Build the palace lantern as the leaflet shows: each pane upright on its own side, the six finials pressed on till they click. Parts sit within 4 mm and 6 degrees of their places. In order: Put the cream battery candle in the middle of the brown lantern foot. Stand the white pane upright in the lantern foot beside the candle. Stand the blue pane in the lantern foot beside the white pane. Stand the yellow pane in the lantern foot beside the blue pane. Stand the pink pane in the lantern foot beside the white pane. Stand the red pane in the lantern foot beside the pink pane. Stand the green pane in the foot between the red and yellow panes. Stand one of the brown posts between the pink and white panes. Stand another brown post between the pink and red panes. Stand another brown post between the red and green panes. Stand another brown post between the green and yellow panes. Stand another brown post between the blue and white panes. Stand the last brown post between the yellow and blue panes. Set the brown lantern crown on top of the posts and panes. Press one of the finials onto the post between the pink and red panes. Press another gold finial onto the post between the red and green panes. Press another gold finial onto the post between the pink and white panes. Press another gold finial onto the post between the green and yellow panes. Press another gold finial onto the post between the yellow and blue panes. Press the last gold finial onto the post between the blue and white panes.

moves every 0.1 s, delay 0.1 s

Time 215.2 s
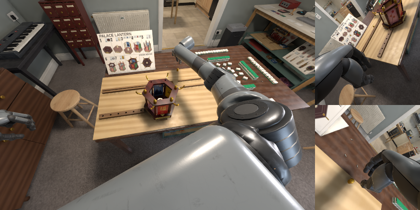C557 R544634442520598504479500598020t517528624i525566625m506565625r487540566e561577329 L374595282500600500453500411020t516471623i525435624m506435625r487460566e392594195 E473558

hold
hold
R501507500
R501514500500501500500
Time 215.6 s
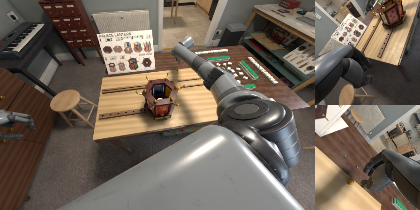C557 R544635442520598504479500598020t517528624i525566625m506565625r487540566e560578330 L374595282500600500453500411020t516471623i525435624m506435625r487460566e392594195 E473558

R500518500
R500516500
R500510500
R500503500
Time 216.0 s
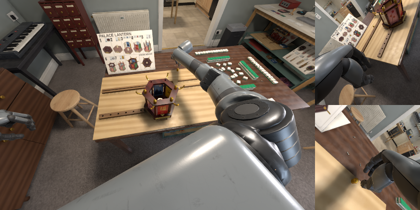C557 R544642441520598504480500598020t517528624i525566625m506565625r487540566e557579329 L374595282500600500453500411020t516471623i525435624m506435625r487460566e392594195 E473558

hold
hold
R501511498
R501522497500499499500
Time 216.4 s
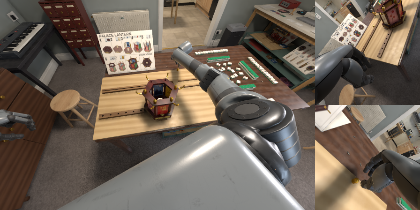C557 R544643441520598504480500598020t517528624i525566625m506565625r487540566e557580329 L374595282500600500453500411020t516471623i525435624m506435625r487460566e392594195 E473558

R501526497
R500521499t500503500i500497500m500497500
R499513499t500505500i500495500m500494500
R500505500t500505500i500495500
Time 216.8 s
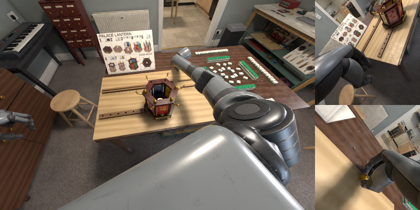C557 R544652440521598504479500598015t517531624i525563625m506562625r487540566e552581329 L374595282500600500454500411020t516471623i525435624m506435625r487460566e392594195 E473558

Rt500505500i499495500m500494500
R501501500t500500499m500497500
Rt500505498i500498499m500498498
Rt501510497i500496498m500496497r500500498
